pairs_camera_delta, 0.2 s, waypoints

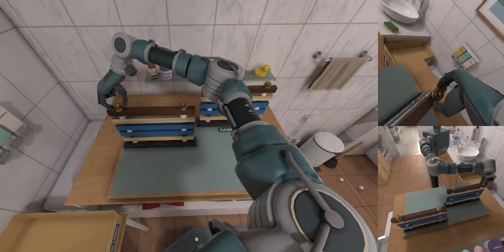R -283 -83 569, 0 64 77, -90 34 -28, 34, tips 15 22 124, 24 71 125, 6 72 125, -10 40 66, -22 39 59. Base. Head -32 50. Camera 1525, 0 -64 -76

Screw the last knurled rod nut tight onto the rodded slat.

position x=-2 y=+1 z=-1 rotation rx=-0.1 ry=-15.2 rz=-18.0 grip=+1 thumb thumb_x=-1 thumb_y=+0 thumb_z=+0 index index_x=+0 index_y=+1 index_z=+0 middle middle_x=+0 middle_y=+0 middle_z=+0 ring ring_x=+0 ring_y=+0 ring_z=+0 little little_x=+0 little_y=+0 little_z=+0 | base forward=+0 left=+0 turn_left=+0.0
